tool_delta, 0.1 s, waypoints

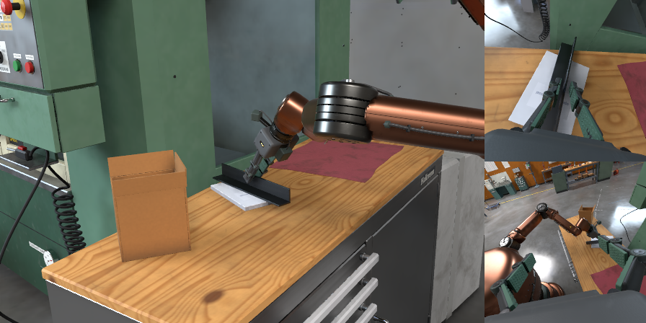R 466 45 1442, -63 47 -63, -72 -3 70, 138. L 11 484 1397, -39 76 51, 79 0 61, 22. Camera 539, -1 30 95, 100 4 0

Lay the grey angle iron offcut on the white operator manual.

R500499500 L499500500500500500500
